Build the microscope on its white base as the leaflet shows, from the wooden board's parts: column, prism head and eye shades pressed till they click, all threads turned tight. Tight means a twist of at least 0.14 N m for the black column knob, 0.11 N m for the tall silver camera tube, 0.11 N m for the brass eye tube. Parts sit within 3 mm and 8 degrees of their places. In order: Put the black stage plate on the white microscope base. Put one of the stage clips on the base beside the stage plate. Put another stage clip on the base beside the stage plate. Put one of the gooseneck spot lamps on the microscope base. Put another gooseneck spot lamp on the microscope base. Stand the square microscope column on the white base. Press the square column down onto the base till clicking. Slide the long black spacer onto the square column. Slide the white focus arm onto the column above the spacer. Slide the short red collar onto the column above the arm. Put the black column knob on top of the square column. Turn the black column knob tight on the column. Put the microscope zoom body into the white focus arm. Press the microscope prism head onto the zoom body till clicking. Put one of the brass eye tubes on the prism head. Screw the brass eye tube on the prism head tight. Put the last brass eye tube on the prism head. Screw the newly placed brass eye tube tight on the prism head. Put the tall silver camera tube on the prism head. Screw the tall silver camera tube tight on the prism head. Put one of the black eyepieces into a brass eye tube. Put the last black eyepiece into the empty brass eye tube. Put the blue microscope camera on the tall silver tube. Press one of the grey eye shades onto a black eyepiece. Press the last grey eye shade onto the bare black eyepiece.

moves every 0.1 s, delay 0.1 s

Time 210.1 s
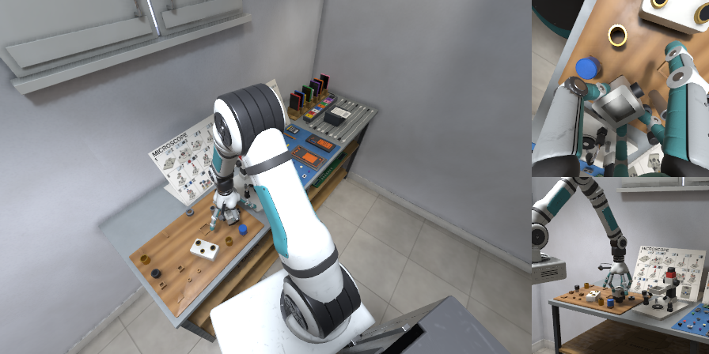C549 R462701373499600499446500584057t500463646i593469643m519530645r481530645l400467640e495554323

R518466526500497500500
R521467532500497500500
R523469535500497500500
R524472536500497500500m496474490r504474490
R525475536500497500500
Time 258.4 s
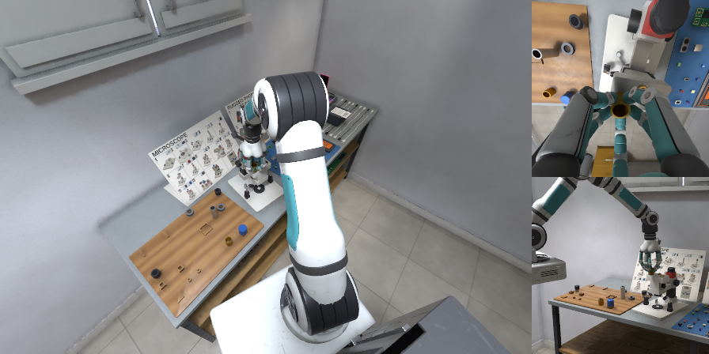C549 R486672410500600503599500488024t500480646i519493646m512516646r489516646l481495645e510552327

R501499500500551502500
R501499499501548501500
R501499499501530500500
R501499499500511500500
hold
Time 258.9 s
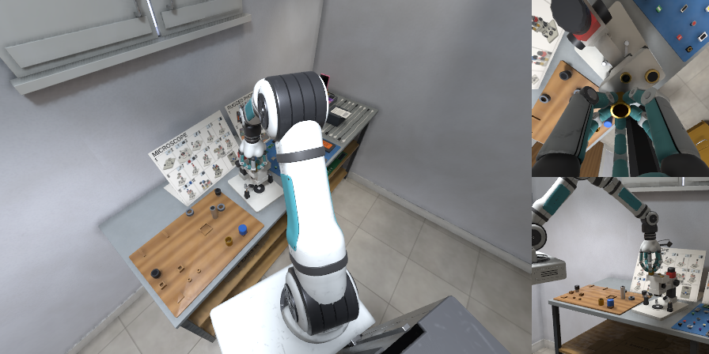C549 R486672410500600503558502419024t500480646i519494646m512516646r489516646l481494645e510552327

hold
R501499500500499500500t500508496i490504495m493490494r506491495l511502495
R501499500500497500500t500501500i499500500m500499500r500499500l501500500
R501499500500497500500t500499500i501500500m500501500r500501500l499500500
R501499499500497500500
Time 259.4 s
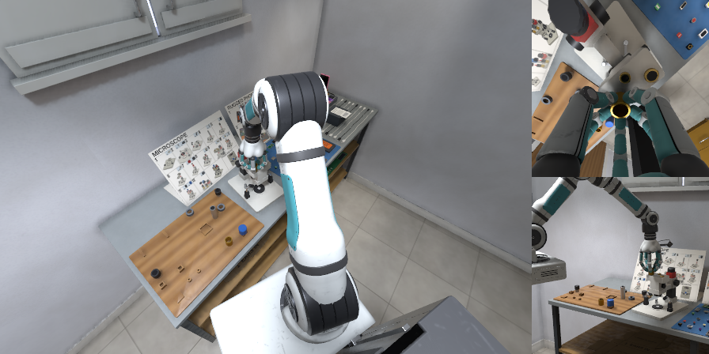C549 R486672410500600503558502419025t500480646i519494646m512517647r488517646l480494646e510552327

R501499499500494500500t500499499i501500499m500500499r500500499l500500499
R501499499500489499500m501500499r500501499l500500499
R501499499500480499500t500496499i503499499m503502499r498503499l497499499
R501499499500471499500t500496500i503499500l497499500
R501499500500461499500t500497500m501502500r499502500
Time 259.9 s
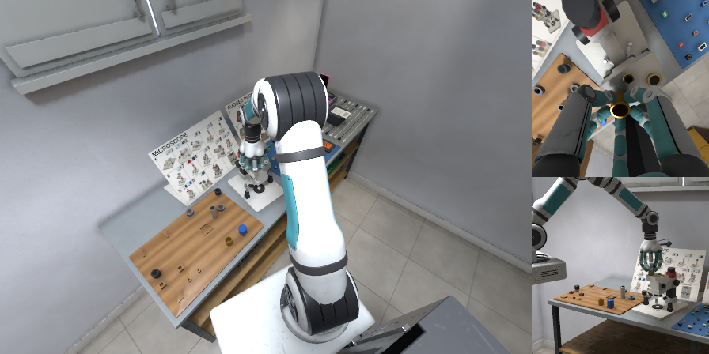C549 R486672410501600503572501431030t500477646i521493646m513519646r486518646l479493645e510552327

R500499500500453499500t500499501i502499501m501502501r499501501
R500499499500449499500r499501501
R501499499500448499500l499499501
R501499499500448499500
R501499499500449498500i501500500
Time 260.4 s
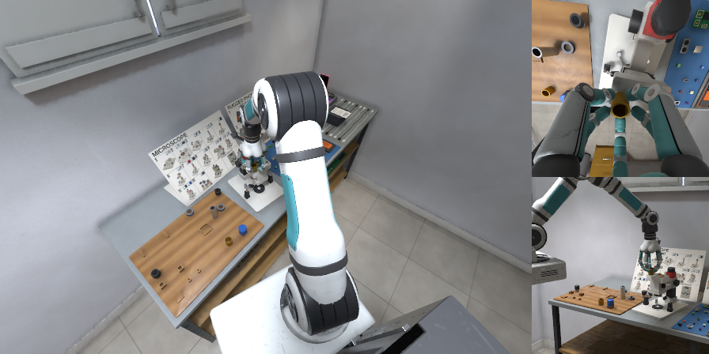C549 R486672410500600503600499509036t500474647i524492646m515521647r485521646l476492646e510552327

R501499499500449498500t500499500l499500500
R501499500499448499500
R501499500499448499500
R501499500500448498500
R501499499500449498500
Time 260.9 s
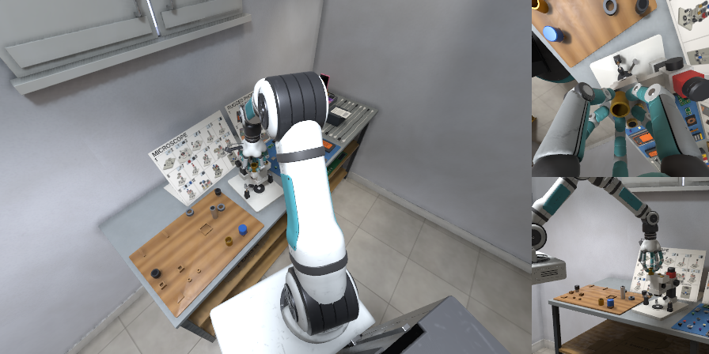C549 R486672410500600502550498587037t500473647i525492646m515521647r485521646l475492646e510552327

R501499499500449499500
R501499499500448499500
R501499499500448498500
R500499499500449498500
R500499499499449498500
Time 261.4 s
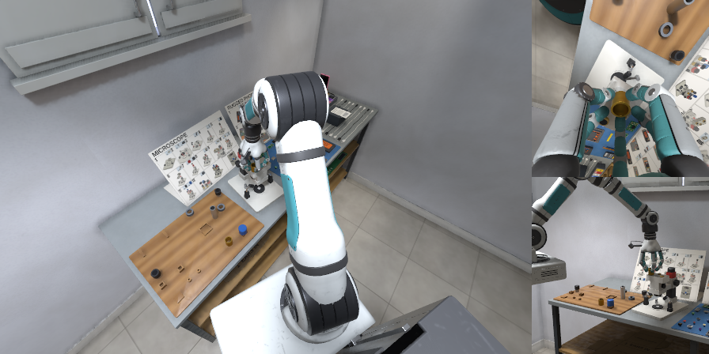C549 R487672410501600503458498591037t500473647i525492646m515521647r485521646l475492646e510552327

R501499499499448498500
R501499500500448499500
R501499500500449499500
R501499499500449499500
R501500499500448498500
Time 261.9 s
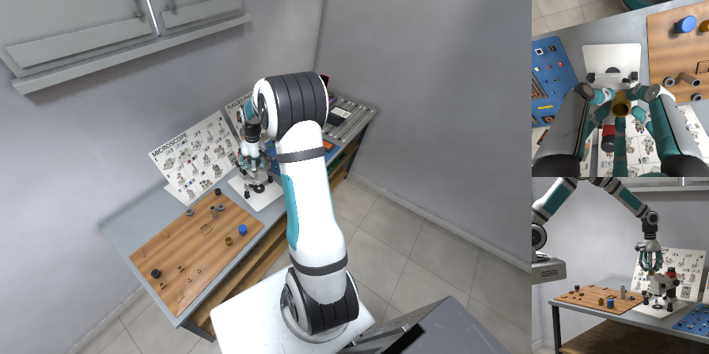C549 R486672410501600503402500518037t500473647i525492646m515521647r485521646l475492646e510552327

R501499499500452498500
R500499499500470499500
R501499499500489500500
hold
hold
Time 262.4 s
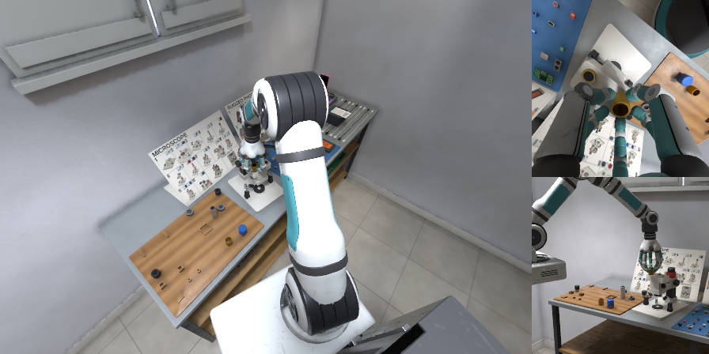C549 R486672410501600503411502454037t500473647i525492646m515521647r485521646l475492646e510552327

R500499500500501500500t500502500i499500500m499499500r501499500l501500500
R500499500500502500500t500505500i496501500m497496500r503497500l504501500
R501499499500503500500t500505500
R501499499500504500500t500505500i496501500m497496500r503497500l504501500
R501499499500507501500t500505500i496501500m497496500r502496500l504502500
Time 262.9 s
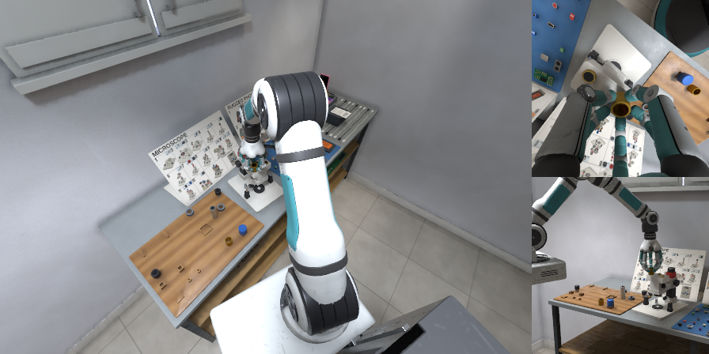C549 R486672410501600503410502456030t500477647i523493646m513519647r487519646l477492646e510552327

R501499499500511501500i496501500m500499500r502496500l504502500
R501499500500519501500t500501499i499500500m499498499r500499500l502501500
R501500500500529501500t500507496i492503495m493491494r505492495l508502495
R501500499501540501500t500513493i484506490m488484489r510485490l516504491
R501500499501547501500t500517491i478508486m485480485r513481486l521506487
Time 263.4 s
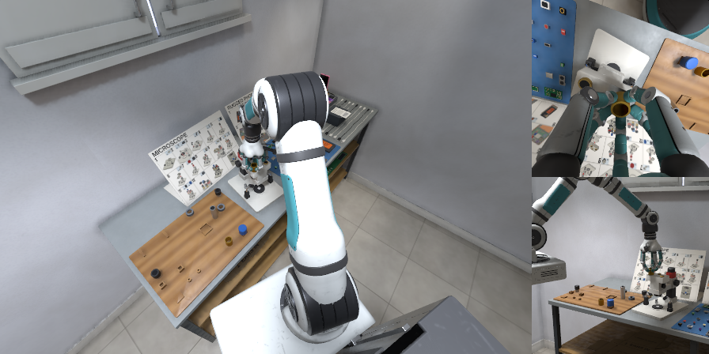C549 R486672410500600503401501485026t500480647i520493647m513517647r488517647l480494647e510552327

R500499499500550501500i479507488m486481486l520506488
R501499500500552502500i480507488
R501499500501552502500l519507488
R501499500501552502500
R501499500501551502500
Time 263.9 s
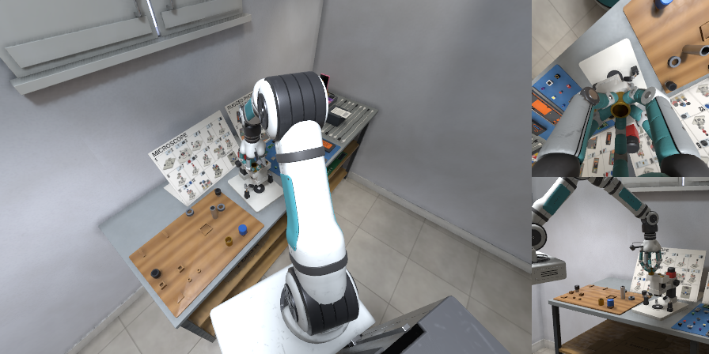C549 R486672410501600503428499569024t500481646i519493646m512516646r489517646l481494646e510552327

R501499500501551502500
R501499500501552502500
R501499500501552502500
R501499500501552502500
R501499500501552502500
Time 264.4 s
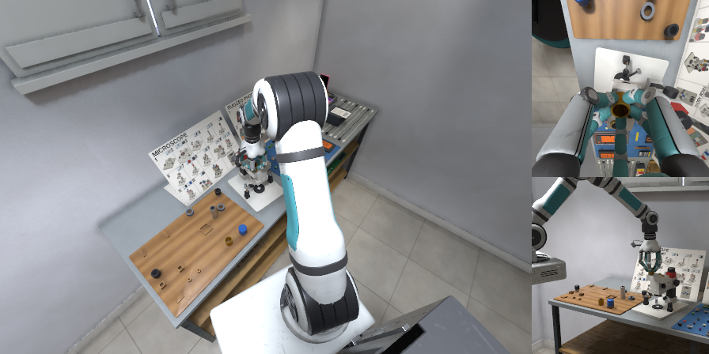C549 R486672410501600503515497599024t500481646i519493646m512516646r489517646l482494646e510552327

R501499500501551502500
R501499500501551501500
R501499500500552501500
R501499500501552502500
R501499500501552502500
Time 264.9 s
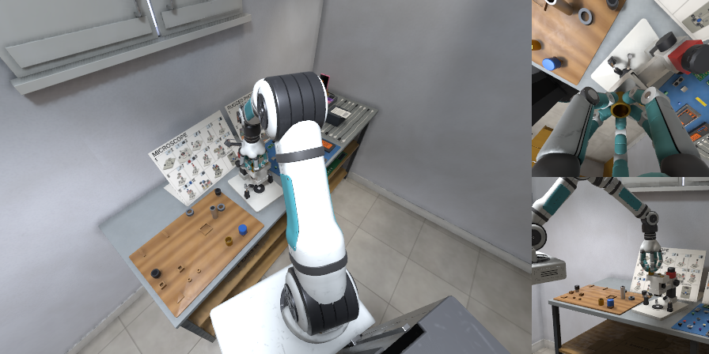C549 R486672410501600502590498544024t500481646i519493646m512516646r489517646l482494645e510552327

R501499499501551501500
R501499500501551501500i481508488r512481487
R501499499501552501500
R501499499501552501500
R501499499501548501500
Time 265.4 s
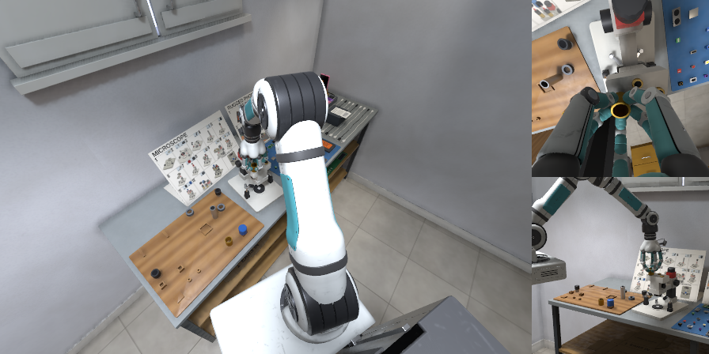C549 R486672410501600503588501452024t500481646i519494646m512516646r489517646l482494645e510552327

R501499499501530501500
R501499499500511500500
R501499499500502500500
hold
Rt500512494i485506492m490485491r509485491l514505492
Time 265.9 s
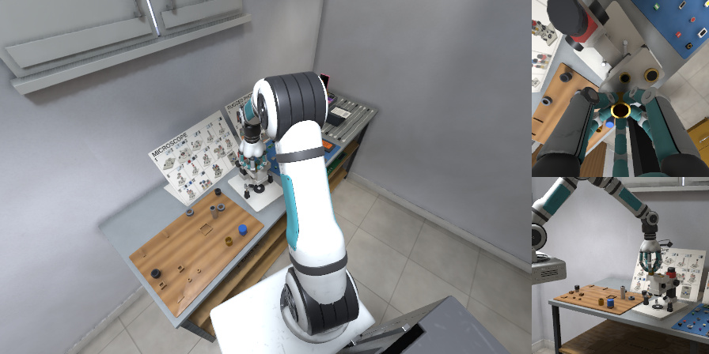C549 R486672410501600503557502418024t500481646i519494646m512516646r489517646l482494645e510552327

R501499499500499500500t500504498i495502497m496495497r503495497l505502497
R501499500500497500500t500499500i501500500m500501500r500501500l499500500
R501499500500497499500
R501499499500496499500t500499500m500500499r500501500
R501499499500494500500i500500499m501500500l500500499
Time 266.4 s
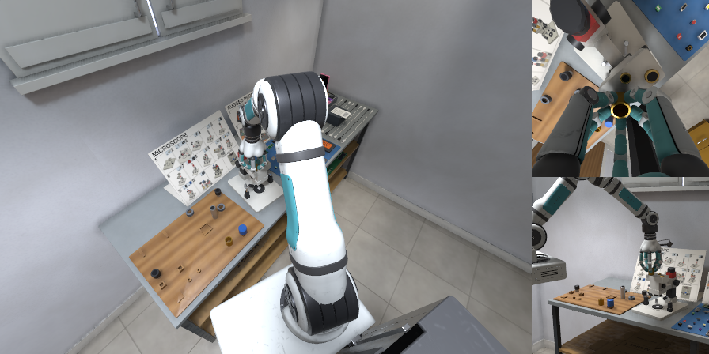C549 R486672410501600503559502419027t500479647i521494646m512518647r488518646l480493646e510552327

R501499499500490500500t500497499i502499499m502502499r499502499l498499499
R501499499500481500500t500496499i504498499m503503499r498503499l496499499
R501499499500471499500l496499500
R501499500500460499500i502499501r498501501
R501499500500452499500t500499501m501501501l499500501
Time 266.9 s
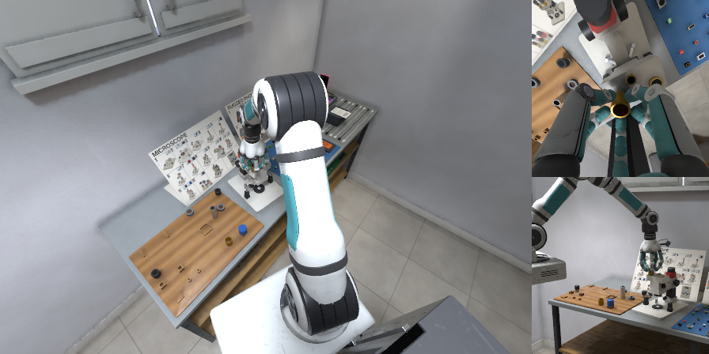C549 R486672410501600503580501440034t500475646i524492645m515521646r486521645l477492645e510552327

R501499499500449498500t500499501r499500501l499500501
R501499499500448498500
R501499499499448499500
R501499499499449499500l500500501
R501499500500449498500
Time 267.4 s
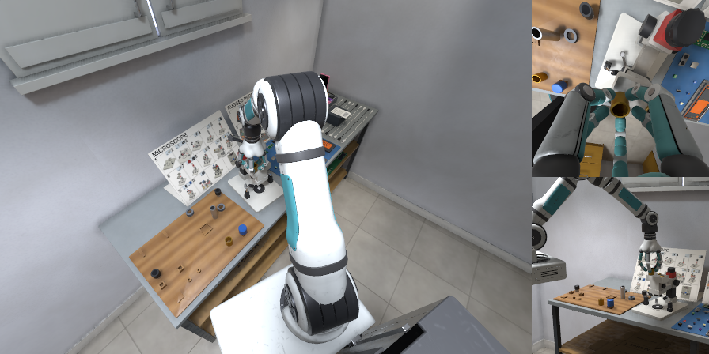C549 R486672410501600503596499528037t500474647i525492646m516522647r485521647l475492646e510552327

R501499500500448498500
R501499499499448499500
R501499499499448499500i501500501
R501499499500448499500
R500499499500448498500
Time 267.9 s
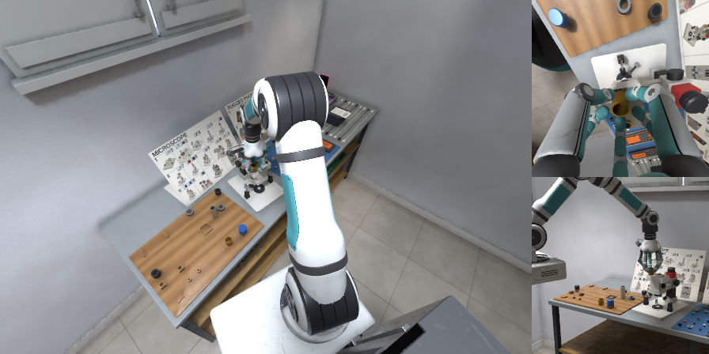C549 R487672410500600503522497597037t500474647i525492647m516522647r485521647l475492647e510552327

R500499499500448498500
R500500500500448499500
R501500500500449499500
R502499499500449498500
R501499499499448498500
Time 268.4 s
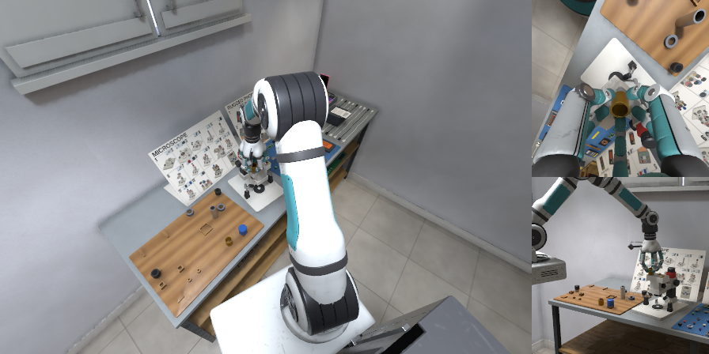C549 R486672410500600503433498574037t500474647i526492647m516522647r485521647l475492647e510552327

R500499499499448498500
R501499500500448499500
R501499499500448499500
R501499499500449498500
R500499499500449498500
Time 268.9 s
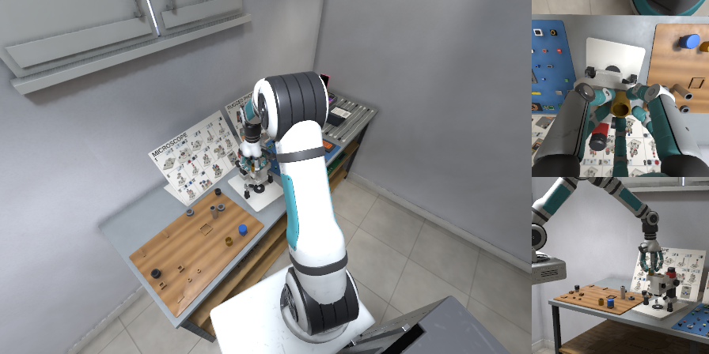C549 R486672410500600503400501497037t500474647i526492647m516522647r485521647l475492647e510552327

R501499500500448499500
R501499499499448499500
R501499499500450498500
R501499499500465499500
hold
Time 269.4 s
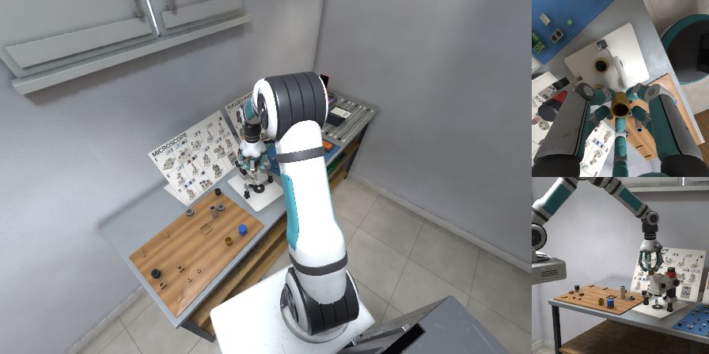C549 R486672410501600503445503417037t500474647i526492647m516522647r485521647l475492647e510552327

hold
R501499500500500500500
hold
Rt500501500i498501500m499499500r501499500l502501500
R500500499500501500500t500505500i495502500m497496500r503496500l505502500
R500500499500502500500i494502500m497496500l505502500
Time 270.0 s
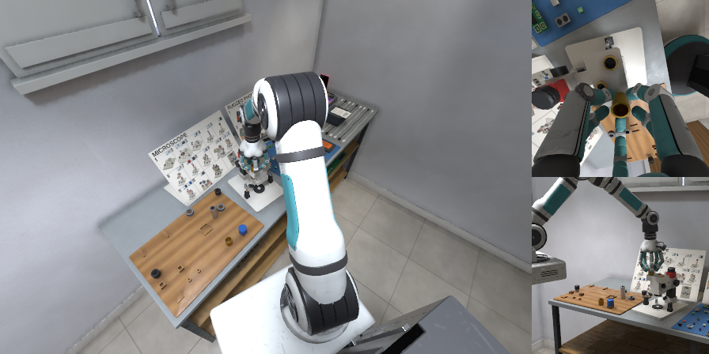C549 R487672410501600502456503410037t500474647i526492647m516522647r485521647l475492647e510552327

R501499499501503500500t500505500i494502500m497496500r503496500l506502500
R501499499501504500500t500505500i494501500m497495500r503496500l505502500
R501499499500506500500t500502499i495501498m498497498r502497498l504501498
R501499499500509501500t500508496i487504493m493490494r507489493l512504493
R501499499500517501500t500514492i480507487m488485489r512483488l520506488
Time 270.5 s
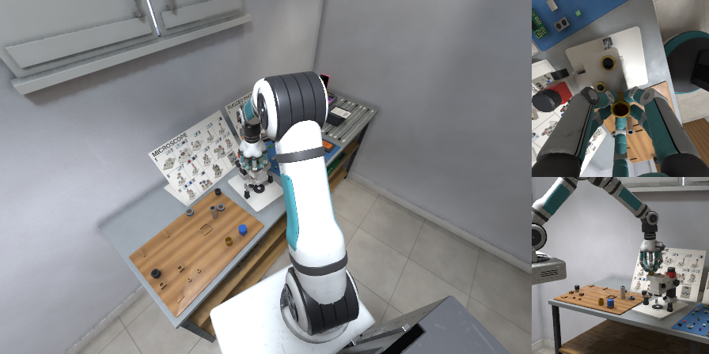C549 R486672410501600503450503413027t500479647i520493648m513517647r488518648l480494648e510552327

R501499499500527501500t500516491i478508485m487483487r513481486l522507486
R501499500500538501500t500515491
R501498500501548501500
R501498499501553501500i479506487
R500498499500554502500r512481487
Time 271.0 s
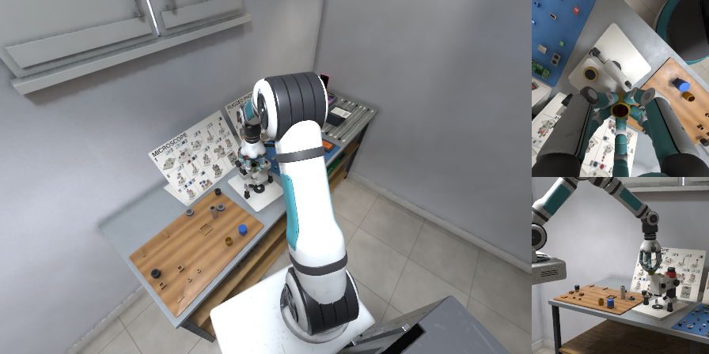C549 R487672410501600503411502455024t500481646i519495646m512516646r489517646l482494646e510552327

R501498500500553502500
R501498500501553501500
R501498499501554501500
R500498499501554502500
R501498500501554502500
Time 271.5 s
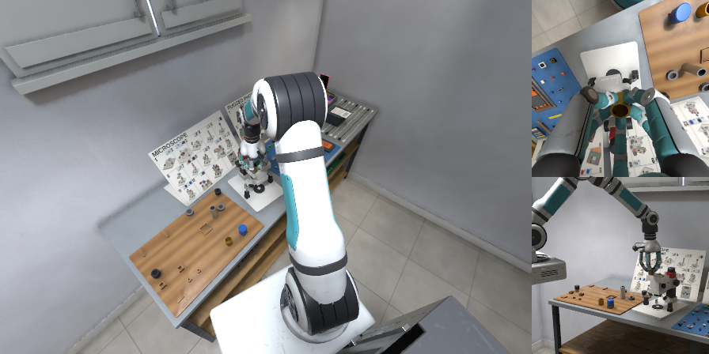C549 R486673410501600502414500550024t500481646i519494646m512516646r489517646l481494646e510552327

R501498500500554501500
R501498500500554501500
R501499499501553502500
R501498499501553502500
R501498500501554501500
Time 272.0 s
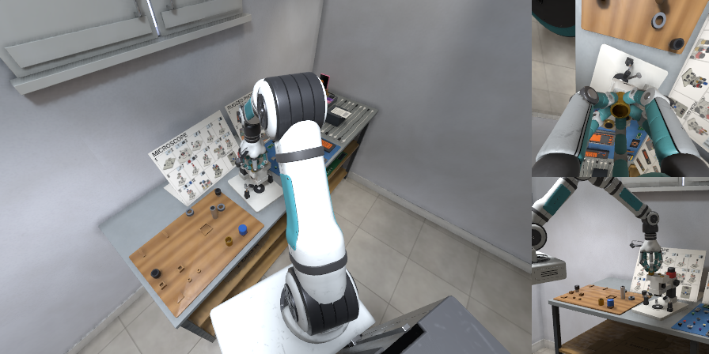C549 R486673410501600502495498600024t500481646i519494646m512516646r489517646l481494646e510552328

R501498500501554501500
R501498499501554501500
R501498499501554501500r511481487
R501498499501552501500
R501498500501540501500
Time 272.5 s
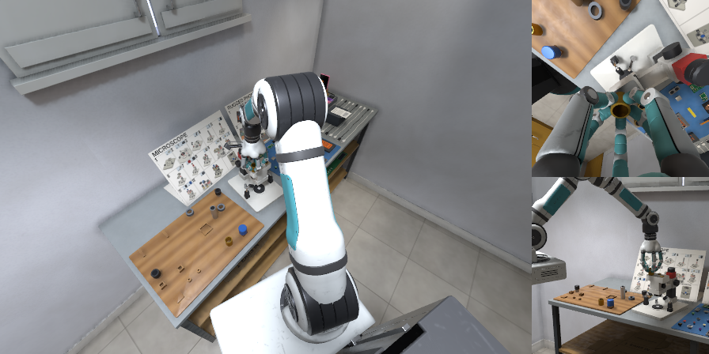C549 R486673410501600502582498558024t500481646i519494646m512516646r489517646l481494646e510552327

R501498500501525501500
R501498499500517500500
R501498499500514500500
R501499499501514500500
R501498499501514500500m486485488r510480487
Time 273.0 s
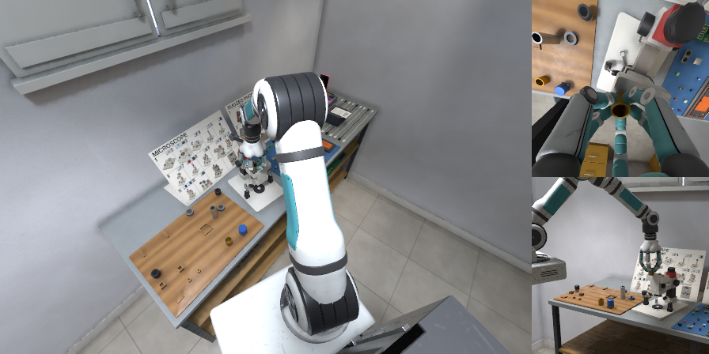C549 R486673410501600502599499512024t500481646i519494646m512516646r489517646l482495646e510552327

R501498500500514500500
R501499500500514500500
R502498500500511500500l521504487
R502498500500507500500
R501499500500506500500
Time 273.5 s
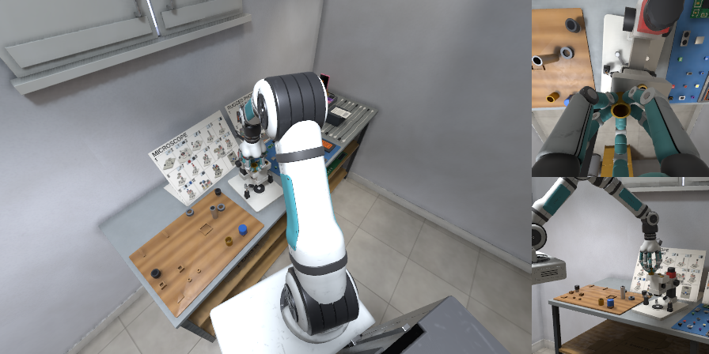C549 R486673410501600502599500488024t500481646i519493646m513515646r489517646l482495646e510552328

R501499499501505500500i479508487m484486488
R501499499500498500500
hold
hold
hold
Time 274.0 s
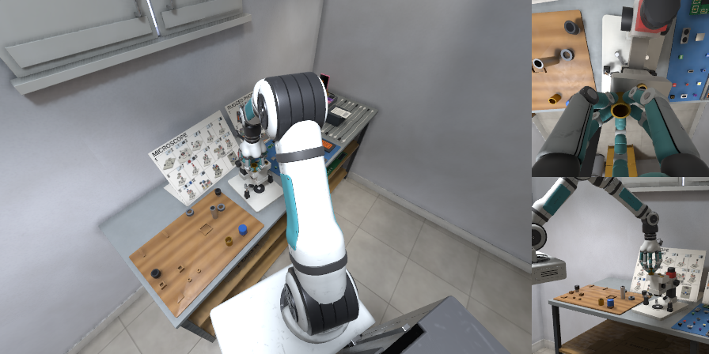C549 R486673410500600502599500486024t500481646i519494646m512516646r488517646l482494646e510552328

hold
R502499500500504500500i479508487l521504487
R502499500500507500500
R501499500500506500500
hold
Ri480509487m484486488l522502487
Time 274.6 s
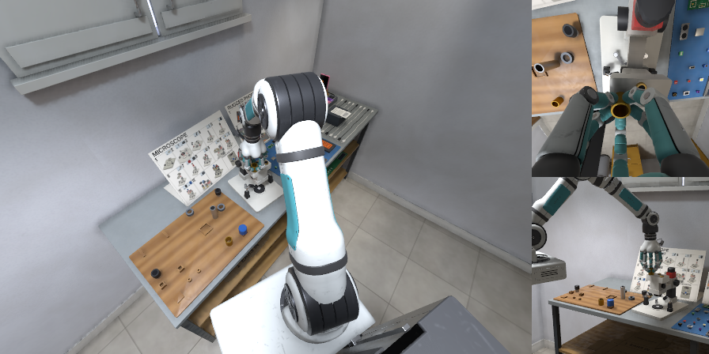C549 R486673410500600502598500480024t500481646i519493646m513516646r489517646l482495646e510552328

hold
Rt500511494i484507491m488489492r508484491l517502491
Rt500504498i494503497m495496497r503494497l506501497
Rt500499500i501500500m500501500r499500500l499500500
R502500500r499500500
Rm500501500r499500500
R501500499t500500499i501500500m500501500l500500499
Rt500498499i503499499m502502499r498502499l498499499
Rt500493500i508498500m504506500r496506500l493497500
Rt500491500r495506500l492496500
Rt500495501l495497501
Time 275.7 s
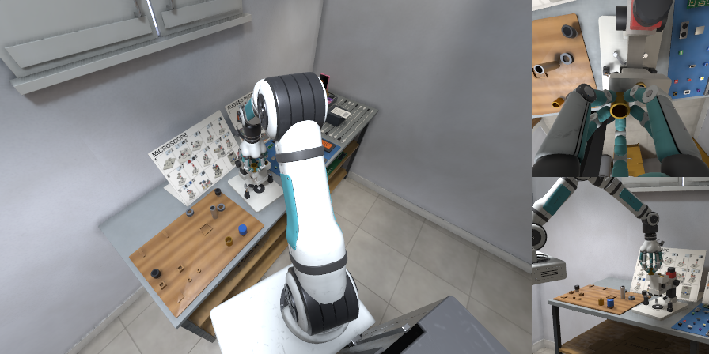C549 R486673410500600502598500479033t500476646i523492646m515519646r486520646l477494646e510553328

R501497499r499501500
R500490498500497500500m500501500
R500482496500493500500
R497478489500491500500
R493478481500489500500
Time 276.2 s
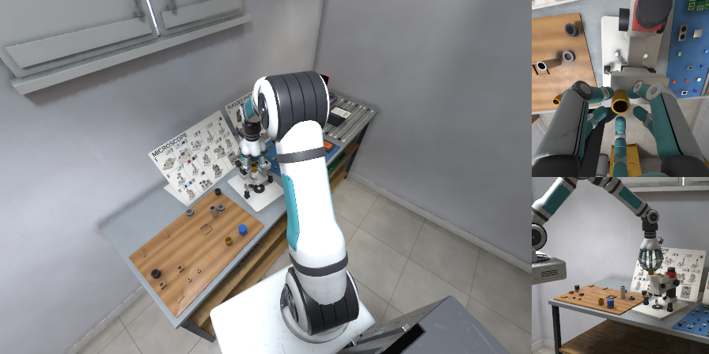C549 R486669409501600502599500484043t500471647i528491647m517523646r483524646l472491647e510551326

R489487472500487500500
R486498464500485500500
R483510458499483500500
R482518455499481500500
R483523455499481500500
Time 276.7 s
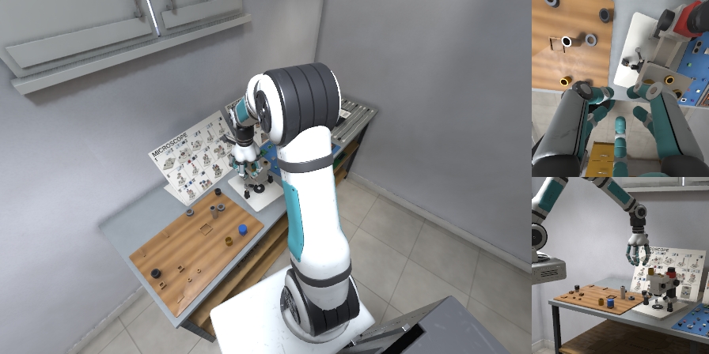C549 R479665394500600502600500509043t500471647i528491647m517523646r483524646l472491647e509544315

R484525456499481500500
R484528457499481501500
R484530459500481501500
R485532460500481500500
R485533461499481500500
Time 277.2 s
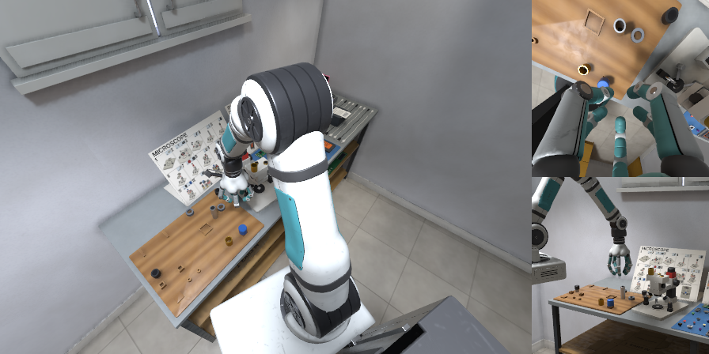C549 R470680371500600501590500544043t500471647i528491647m517523646r483524646l472491647e505542310

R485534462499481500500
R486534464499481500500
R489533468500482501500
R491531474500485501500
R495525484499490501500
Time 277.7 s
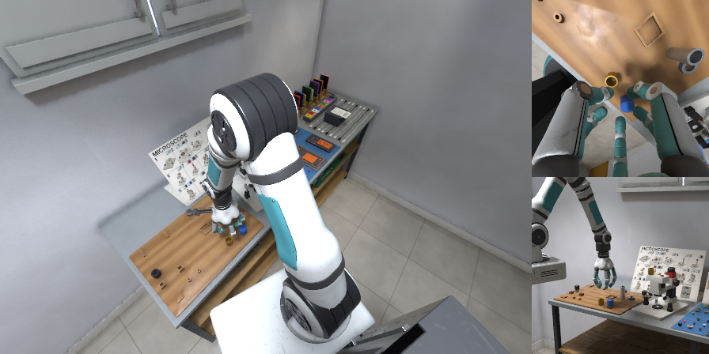C549 R462699351500600501569499573043t500471647i528491647m517523646r483524646l472491647e494547312

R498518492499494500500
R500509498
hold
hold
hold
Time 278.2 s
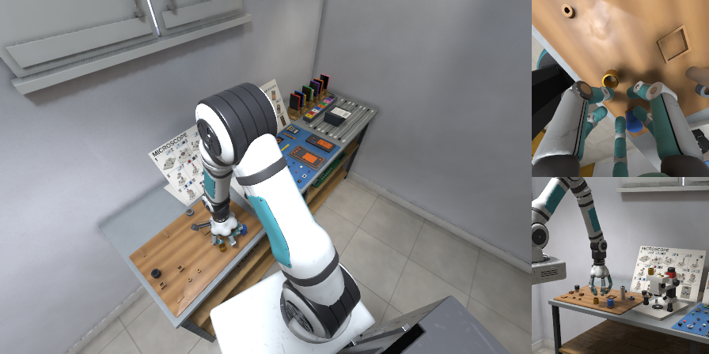C549 R460707347500600500561500579042t500471647i528491647m517523646r483524646l472491647e488552315

hold
hold
R496500493
R490500486
R484502479
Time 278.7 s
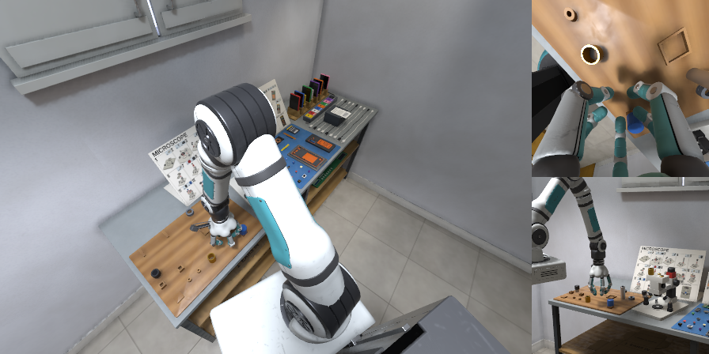C549 R459708345500600500561500579042t500471647i528491647m517523646r483524646l472491647e488552315

R480504475
R482508476500500501500
R486511481
R492514489
R497515496
